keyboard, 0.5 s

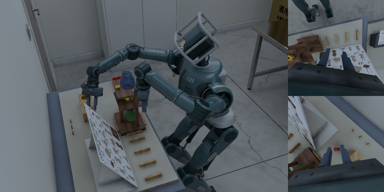R -353 1087 1307, -12 87 -48, -97 0 23, 28. L -40 920 1100, 0 100 0, -12 0 -99, 38. Base. Camera 1252, -3 61 79, 100 5 0

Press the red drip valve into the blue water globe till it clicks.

R> a1 f4 s3 x28
